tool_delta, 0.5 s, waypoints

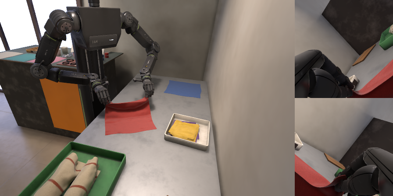R -216 480 830, 40 77 -49, 39 -63 -67, 0, tips 13 38 105, 20 44 106, 3 39 105, -11 38 102, -23 40 92. L 10 474 905, 9 78 -62, -11 63 77, 0, tips 10 -35 104, 17 -40 105, 2 -38 105, -11 -38 102, -23 -40 92. Base. Camera 1383, 1 48 88, 100 -3 0

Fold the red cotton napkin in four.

R509449497501500500500t502525488i496484493m501492496r500500500l500500500 L507550496499500500500t506476488i499514494m502507496r500500500 B500500500
